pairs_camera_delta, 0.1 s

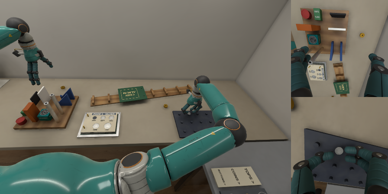R 276 96 825, -4 72 69, 93 -22 29, 24, tips 0 -21 129, 12 20 131, -12 20 130. L -554 -126 717, -6 73 68, -6 -68 73, 126, tips 0 83 140, 12 -82 142, -12 -82 142. Base. Camera 651, 6 -73 -68

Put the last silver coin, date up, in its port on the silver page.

R: position x=-1 y=+7 z=+6 rotation rx=+0.3 ry=-0.2 rz=+0.3 thumb thumb_x=+0 thumb_y=+0 thumb_z=+0 index index_x=+0 index_y=+0 index_z=+0 middle middle_x=+0 middle_y=+0 middle_z=+1 | L: position x=+0 y=+0 z=+0 grip=-1 thumb thumb_x=+0 thumb_y=+0 thumb_z=+0 index index_x=+0 index_y=+0 index_z=+0 middle middle_x=+0 middle_y=+0 middle_z=+0 | base forward=+0 left=+0 turn_left=+0.0
